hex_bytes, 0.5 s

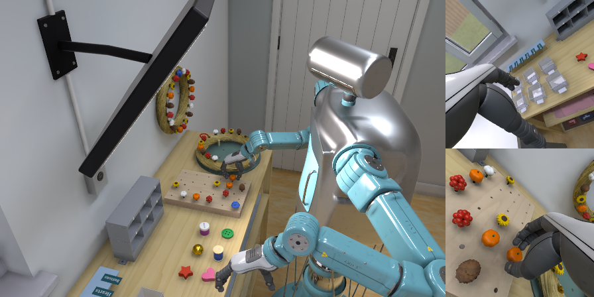R 35 997 1269, 0 100 0, -93 0 36, 33, tips 15 23 124, 24 70 125, 7 71 125. L 50 753 546, 0 100 0, 100 0 -7, 96, tips 15 12 123, 21 -106 124, 4 -106 125. Base. Camera 1026, 0 56 83, 100 1 0

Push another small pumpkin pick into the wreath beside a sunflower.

7F07F87F58007FF7E3C6B80182880180079C8018017BE802800800800800800800000800800800800800800800800800800800800
